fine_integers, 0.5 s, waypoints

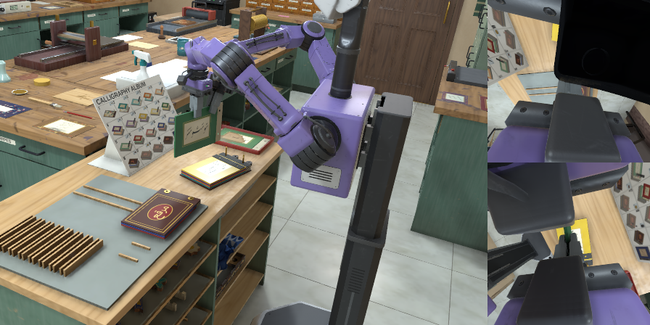R 488 -78 1070, 15 40 -90, 94 -35 0, 9. L 512 -9 1073, 0 0 -100, -94 34 0, 5. Base. Camera -96 1331 1614, 27 -86 -44, -94 -34 8
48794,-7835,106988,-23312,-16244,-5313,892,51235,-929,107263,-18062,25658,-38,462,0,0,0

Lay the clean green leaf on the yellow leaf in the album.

48816,-7850,106971,-23317,-16254,-5288,0,51233,-817,107229,-18004,25799,-89,3162,0,3,1
